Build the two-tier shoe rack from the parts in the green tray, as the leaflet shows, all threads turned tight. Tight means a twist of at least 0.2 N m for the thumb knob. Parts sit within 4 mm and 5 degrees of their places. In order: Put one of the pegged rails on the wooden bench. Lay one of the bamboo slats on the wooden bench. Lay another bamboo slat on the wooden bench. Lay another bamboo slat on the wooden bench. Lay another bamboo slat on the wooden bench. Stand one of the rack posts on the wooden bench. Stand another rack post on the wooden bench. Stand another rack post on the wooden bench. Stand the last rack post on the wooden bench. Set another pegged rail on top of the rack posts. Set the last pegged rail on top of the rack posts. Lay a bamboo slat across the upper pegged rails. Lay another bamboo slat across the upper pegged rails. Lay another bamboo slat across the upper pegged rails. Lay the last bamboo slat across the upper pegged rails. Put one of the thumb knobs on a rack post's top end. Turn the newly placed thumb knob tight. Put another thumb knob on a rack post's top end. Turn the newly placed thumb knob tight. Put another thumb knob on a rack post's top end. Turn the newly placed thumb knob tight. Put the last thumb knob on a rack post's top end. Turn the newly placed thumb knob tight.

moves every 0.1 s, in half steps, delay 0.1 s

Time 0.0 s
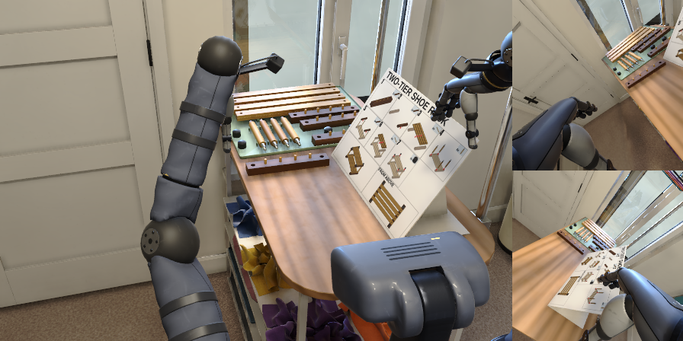C533 R596622471500600500472500596096t515488623i521606624m504606625r487607622l472604602e647615396 L481626476500600500528500404096t515512623i521394624m504394625r487393622l472396602e464640408

hold
L513508494500502500500
L531520486500504500500e483510500
L551532479500506500500e474512496
L567540471500508500500e475514497
L578548466500508500500e480512496
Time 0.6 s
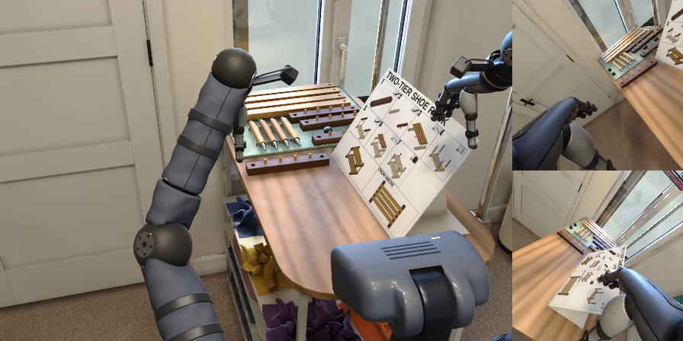C533 R595622471500600500472500596096t515488623i521606624m504606625r487607622l472604602e647614396 L489631472499600500525501403096t515512623i521394624m504394625r487393622l472396602e461642408

L584550467500508500500e484502492
L585550465499510497500e487492489
L585550465499510497500e493484486
L580550467498510499500e499478487
L574546469498508499500e505474487
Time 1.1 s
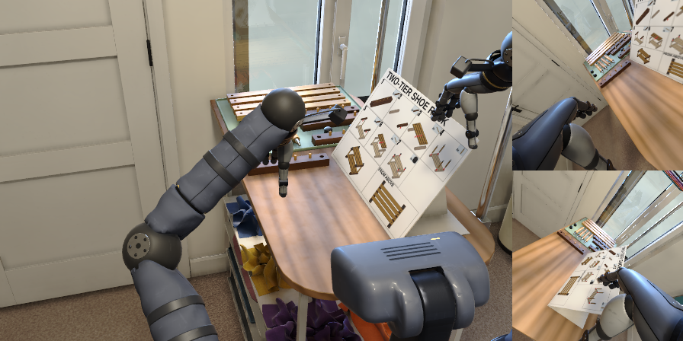C533 R595622471500600500472500596096t515488623i521606624m504606625r487607622l472604602e647615396 L511645463499600501516501401096t515512623i521394624m504394625r487393622l472396602e457642406

L565538472501508498500e508476490
L554532478501506498500e510478491
L536520486e509484495
L516508493498502499500e505494498
hold
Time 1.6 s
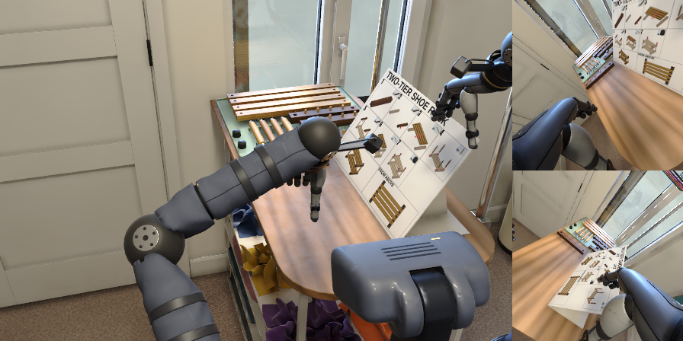C533 R596622471500600500472500596096t515488623i521606624m504606625r487607622l472604602e647615396 L525653457499600500511500401096t515512623i521394624m504394625r487393622l472396602e459636403

hold
hold
hold
hold
B499500505
B499500514
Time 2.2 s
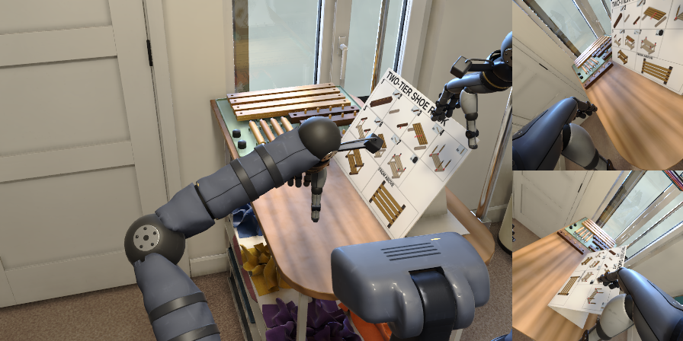C533 R595622471500600500472500596096t515488623i521606624m504606625r487607622l472604602e647615396 L525653457500600500511500401096t515512623i521394624m504394625r487393622l472396602e459636403

B498500524
L496500499 B497500532
R496500499 B496500540
B495500549
R498498499 L498500499 B494500556
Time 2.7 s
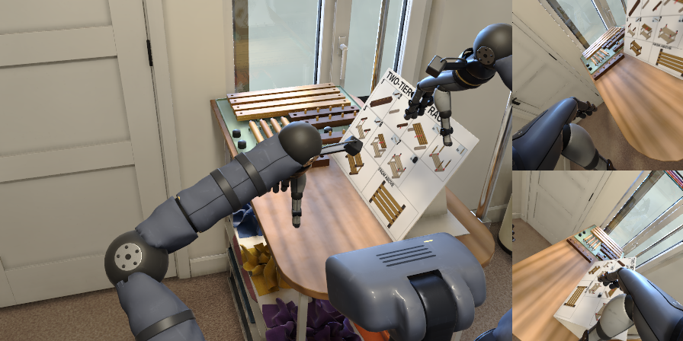C533 R581622474500600500461500592096t515488623i521606624m504606625r487607622l472604602e642615403 L513653452500600500522500402096t515512623i521394624m504394625r487393622l472396602e454636393

B494500562
B494500568
R498500499 B493499573
R498500499 B492499577
L499498497 B492499580
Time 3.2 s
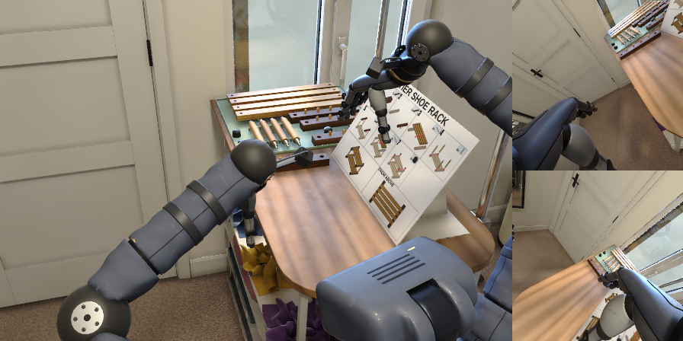C533 R548622474500600500440500580096t515488623i521606624m504606625r487607622l472604602e626615420 L487653436500600500545500411096t515512623i521394624m504394625r487393622l472396602e445636365

B492499582
R498500499 B492499582
B492499582
B492499581
B492499580
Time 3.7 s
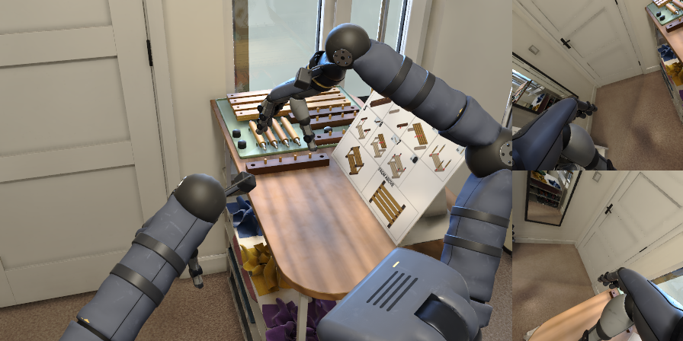C533 R509622462500600500418500558096t515488623i521606624m504606625r487607622l472604602e600614434 L463653408500600500570500429096t515512623i521394624m504394625r487393622l472396602e445636328

B492499576
B493500572
R502500501 B494500566
B494500561
B494500554
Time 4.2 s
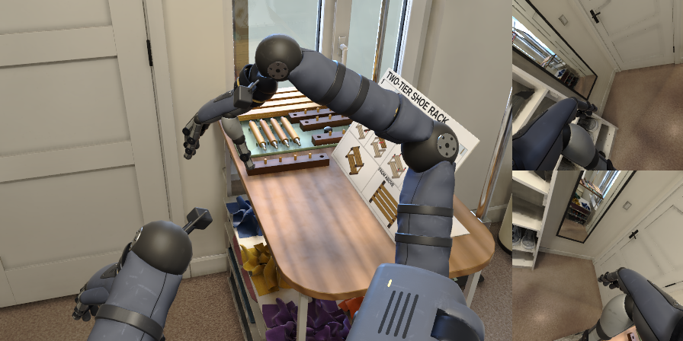C533 R480622443500600500406500534096t515488623i521606624m504606625r487607622l472604602e574614440 L450653378500600500587500450096t515512623i521394624m504394625r487393622l472396602e454636295

R502498501 L502500501 B495500547
R504498501 B497500539
B497500531
B498500521
L501500503 B499500512
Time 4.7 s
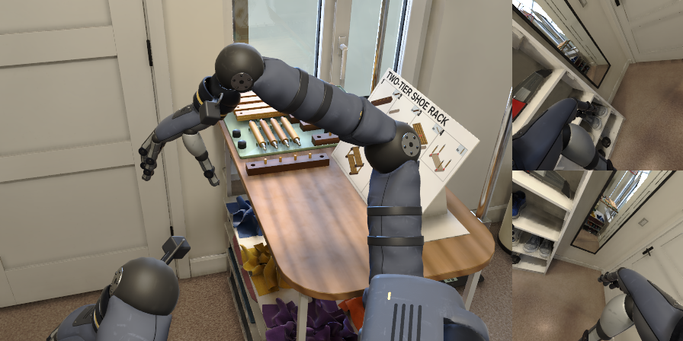C533 R466622429500600500402500519096t515488623i521606624m504606625r487607622l472604602e558614441 L446653360500600500593500464096t515512623i521394624m504394625r487393622l472396602e464636277

R503500503
hold
hold
hold
hold
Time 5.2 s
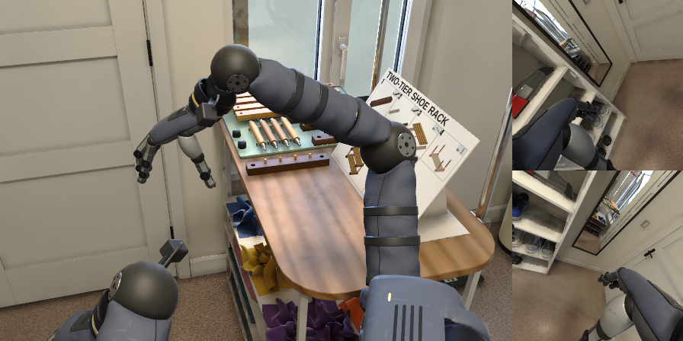C533 R465622428500600500402500518096t515488623i521606624m504606625r487607622l472604602e556615441 L446653359500600500594500465096t515512623i521394624m504394625r487393622l472396602e465636275

hold
B504500497
B509500493
B514500489
B518500485
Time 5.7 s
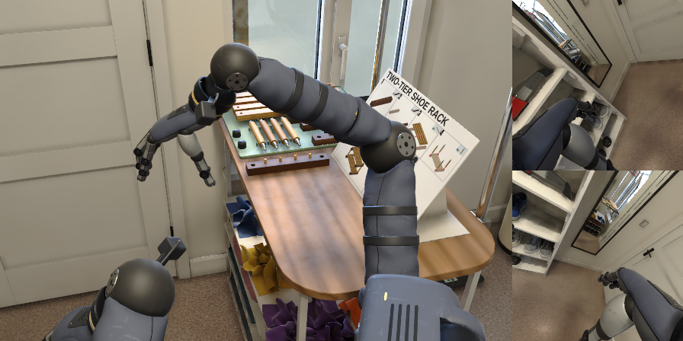C533 R465621430500600500402500519096t515488623i521606624m504606625r487607622l472604602e555615441 L444653361500600500593500464096t515512623i521394624m504394625r487393622l472396602e463636277

B523500481
B528499477
R499500502 B533499473
L499502504 B537499471
B542499468
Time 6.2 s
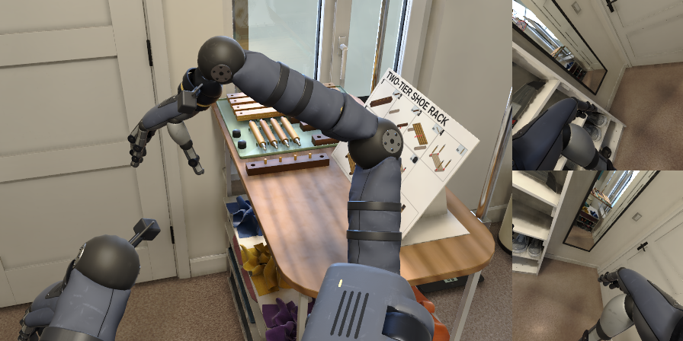C533 R459621441500600500404500527096t515488623i521606624m504606625r487607622l472604602e551615444 L433653374500600500590500457096t515512623i521394624m504394625r487393622l472396602e446636287

B546499464
B550498460
R499502502 B553498456
B557498455
B560497453
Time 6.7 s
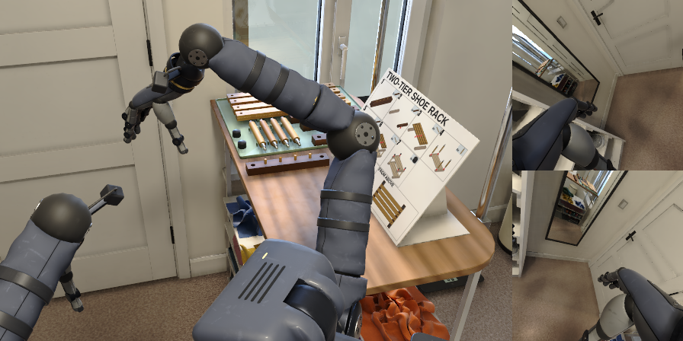C533 R451622461500600500409500541096t515488623i521606624m504606625r487607622l472604602e542615451 L415653399500600500583500444096t515512623i521394624m504394625r487393622l472396602e417636310

B563497449
B566497448
B568497447
B570496444
R502500501 B572496442
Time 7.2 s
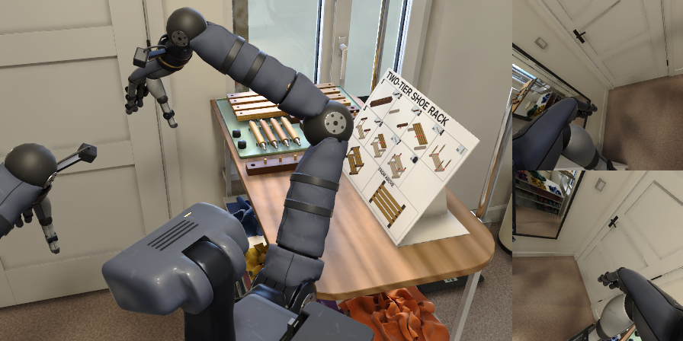C533 R444622490500600500418500558096t515488623i521606624m504606625r487607622l472604602e532615462 L397653436500600500570500429096t515512623i521394624m504394625r487393622l472396602e382636348

B573496442
B574496442
B575495441
B576495440
B576496442
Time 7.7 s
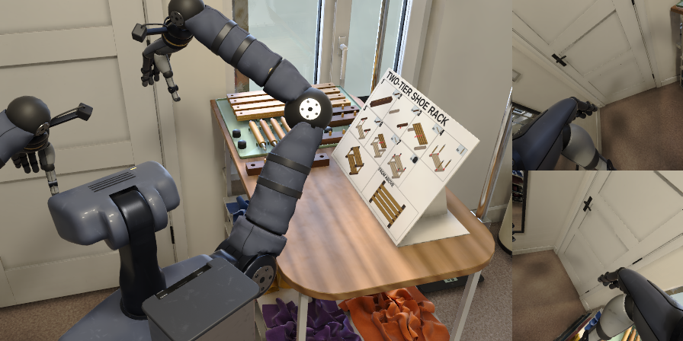C533 R445622524500600500434500575096t515488623i521606624m504606625r487607622l472604602e525615476 L387653481500600500552500415096t515512623i521394624m504394625r487393622l472396602e353636399

B575496443
B574495441
B574495441
B573496444
B571496445
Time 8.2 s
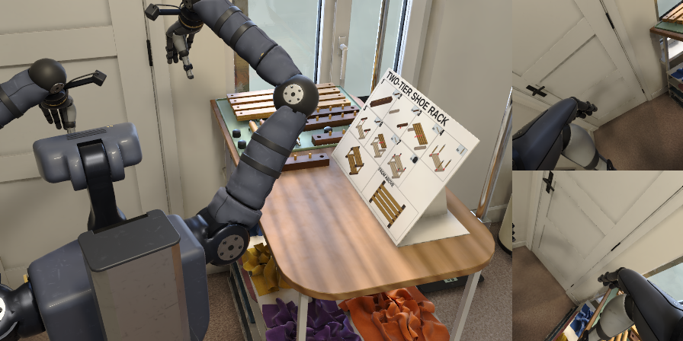C533 R452622557500600500452500588096t515488623i521606624m504606625r487607622l472604602e519615493 L386653528500600500532500405096t515512623i521394624m504394625r487393622l472396602e334636456

B569496445
B567496448
B564496450
B561497452
B558497456
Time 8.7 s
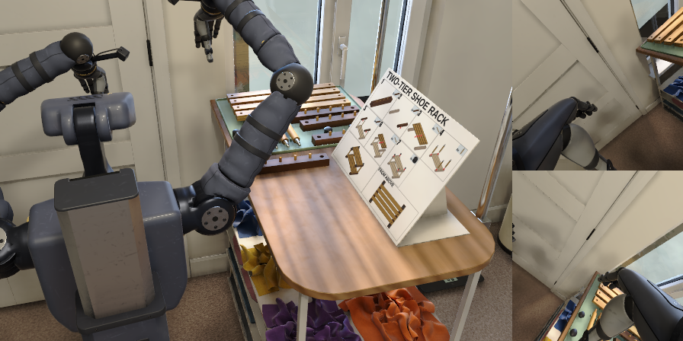C533 R466622584500600500471500596096t515488623i521606624m504606625r487607622l472604602e518615508 L395654570500600500512500401096t515512623i521394624m504394625r487393622l472396602e329636510

B555497458
B552497460
B548498464
B543498468
R498498499 B539498471
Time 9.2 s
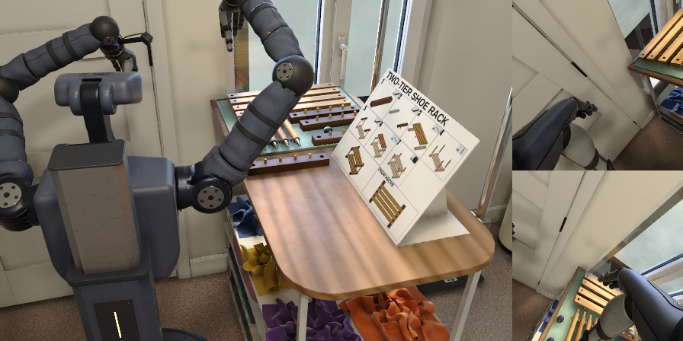C533 R480622604500600500486500599096t515488623i521606624m504606625r487607622l472604602e519615520 L408654601500600500496500400096t515512623i521394624m504394625r487393622l472396602e334636553

R499498497 B535499475
B530499480
B526499483
R499498497 L497498497 B521499487
B516499491
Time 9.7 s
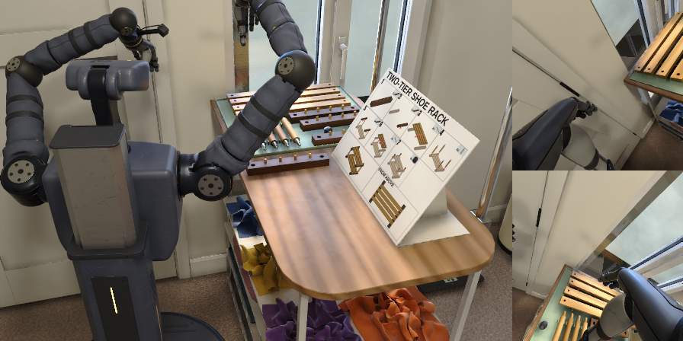C533 R489622614500600500496500600096t515488623i521606624m504606625r487607622l472604602e521615528 L418654618500600500487500401096t515512623i521394624m504394625r487393622l472396602e340636579

B511500494
B506500496
B502500497
B500500493
B499500486
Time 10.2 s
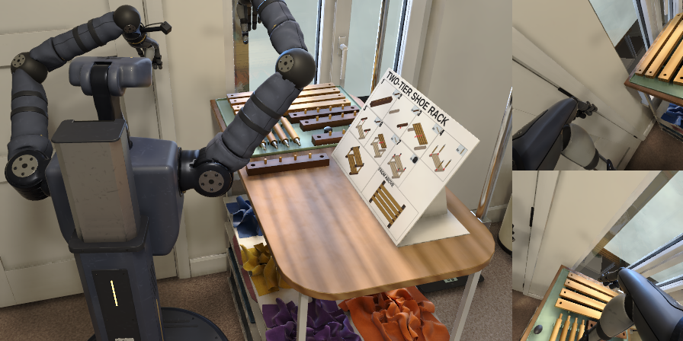C533 R491622617500600500497500600096t515488623i521606624m504606625r487607622l472604602e521615531 L419653622500600500485500401096t515512623i521394624m504394625r487393622l472396602e341636586

B499500479
B500500473
L503500499 B500500468
R501500498 L502500501 B500500463
B500500457
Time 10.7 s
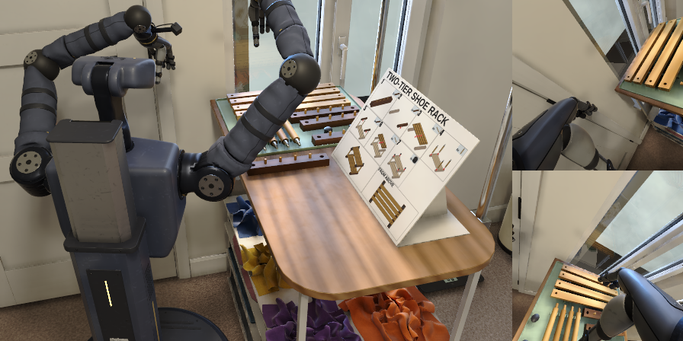C533 R501622610500600500506500600096t515488623i521606624m504606625r487607622l472604602e523615523 L430653621500600500476500403096t515512623i521394624m504394625r487393622l472396602e348636591

B500500452
B500500447
B500500442
R501500498 L501500498 B500500437
B499500433
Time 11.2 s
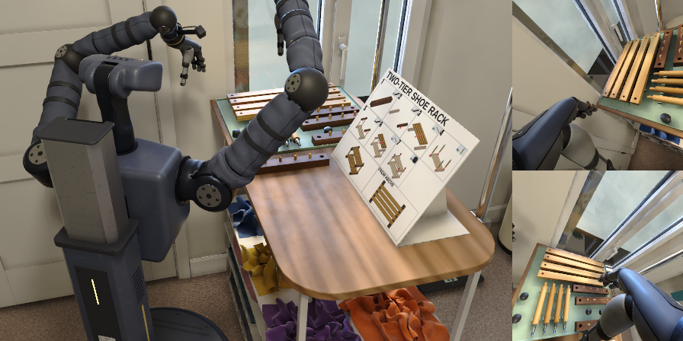C533 R520622591500600500525500597096t515488623i521606624m504606625r487607622l472604602e526615502 L453653616500600500458500409096t515512623i521394624m504394625r487393622l472396602e366636602

B499499429
L501498498 B500499425
B500499422
R502500501 B499499420
B499499418
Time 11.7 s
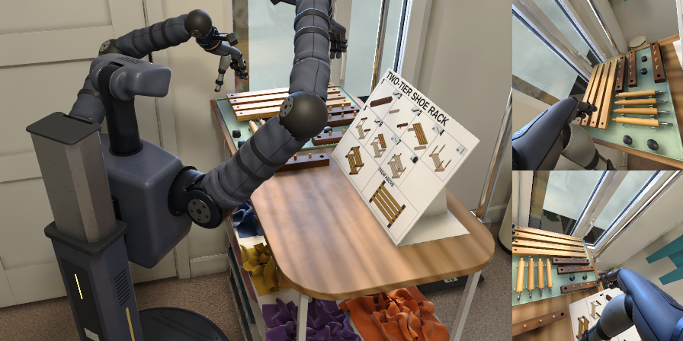C533 R541622559500600500551500586096t515488623i521606624m504606625r487607622l472604602e522615472 L483653601499600500435500424096t515512623i521394624m504394625r487393622l472396602e395636612

B500499416
B500499415
B499499414
L500500500 B499499414
B499499414
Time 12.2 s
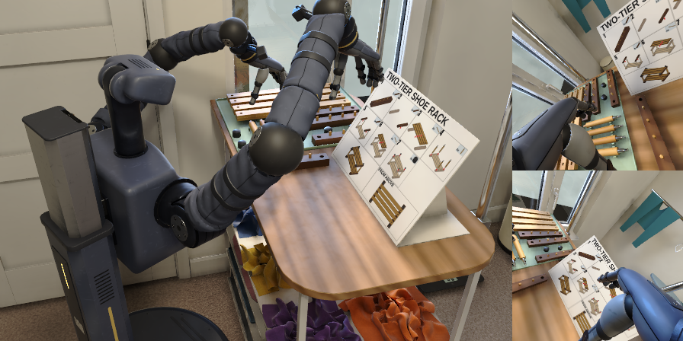C533 R553622516500600500575500566096t515488623i521606624m504606625r487607622l472604602e507615441 L510653575499600500414500448096t515512623i521394624m504394625r487393622l472396602e430636613

B499499415
B499499416
B499499417
B499499420
B499499423
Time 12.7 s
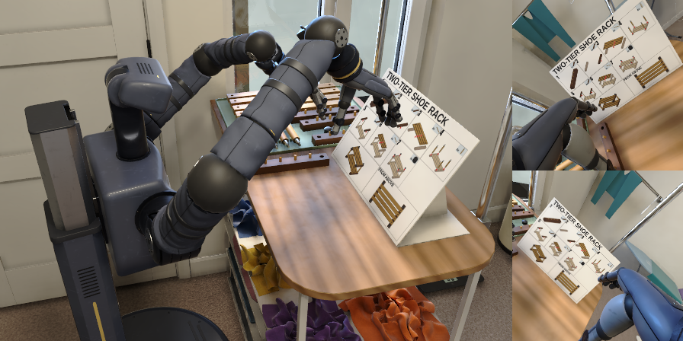C533 R550622473500600500592500539096t515488623i521606624m504606625r487607622l472604602e484615415 L528653541500600500403500478096t515512623i521394624m504394625r487393622l472396602e464636602

B499499426
B499499429
B499499433
B499499438
L499500502 B499499442
